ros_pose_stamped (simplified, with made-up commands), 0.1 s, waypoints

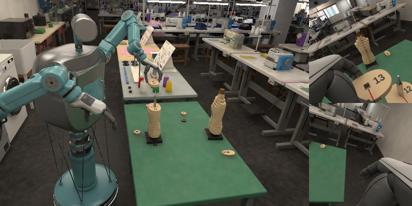R 418 -401 423, 0 31 -95, 100 0 0, 96, tips 15 -11 123, 21 103 125, 4 104 125. L 430 200 372, 15 -27 -95, -87 -49 0, 57, tips 15 -13 124, 21 -85 125, 4 -85 125. Base. Camera 795 -1006 866, -25 85 -46, 95 30 4
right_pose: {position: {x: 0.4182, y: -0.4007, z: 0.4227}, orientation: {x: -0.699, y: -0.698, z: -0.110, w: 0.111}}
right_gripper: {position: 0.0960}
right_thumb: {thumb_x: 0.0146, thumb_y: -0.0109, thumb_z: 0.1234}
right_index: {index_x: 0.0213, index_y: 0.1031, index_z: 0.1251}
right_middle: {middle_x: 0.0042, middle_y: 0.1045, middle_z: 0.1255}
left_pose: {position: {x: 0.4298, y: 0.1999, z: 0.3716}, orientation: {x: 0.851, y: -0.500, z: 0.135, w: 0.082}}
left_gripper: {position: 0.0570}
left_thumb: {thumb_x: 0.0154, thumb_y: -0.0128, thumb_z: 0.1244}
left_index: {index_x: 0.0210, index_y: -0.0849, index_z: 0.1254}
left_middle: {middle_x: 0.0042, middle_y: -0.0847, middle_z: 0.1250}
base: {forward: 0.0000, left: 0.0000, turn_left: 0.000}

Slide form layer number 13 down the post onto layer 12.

right_pose: {position: {x: 0.4180, y: -0.4004, z: 0.4224}, orientation: {x: -0.700, y: -0.696, z: -0.113, w: 0.112}}
right_thumb: {thumb_x: 0.0147, thumb_y: -0.0115, thumb_z: 0.1237}
right_index: {index_x: 0.0214, index_y: 0.1037, index_z: 0.1246}
right_middle: {middle_x: 0.0043, middle_y: 0.1046, middle_z: 0.1255}
left_pose: {position: {x: 0.4489, y: 0.1662, z: 0.3701}, orientation: {x: 0.850, y: -0.502, z: 0.134, w: 0.082}}
left_gripper: {position: 0.0423}
left_thumb: {thumb_x: 0.0173, thumb_y: -0.0458, thumb_z: 0.1164}
left_index: {index_x: 0.0204, index_y: -0.0622, index_z: 0.1224}
left_middle: {middle_x: 0.0044, middle_y: -0.0721, middle_z: 0.1229}
base: {forward: 0.0002, left: -0.0001, turn_left: 0.000}
